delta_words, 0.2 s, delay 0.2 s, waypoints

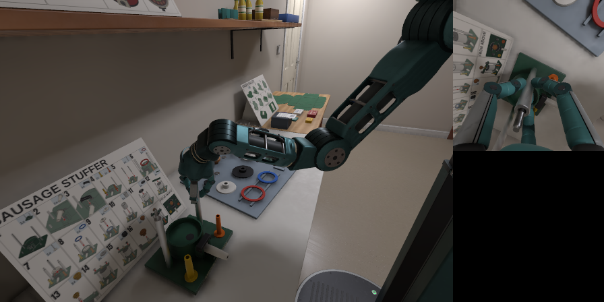R -109 417 510, -14 98 13, 82 19 -53, 12, tips 0 -14 152, 12 7 153, -13 8 152. Base. Camera 1414, -2 47 88, 100 5 0

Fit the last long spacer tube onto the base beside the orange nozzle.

R down 7 tipaway 0 close 12t500510495i485492491m514494492 B500500500
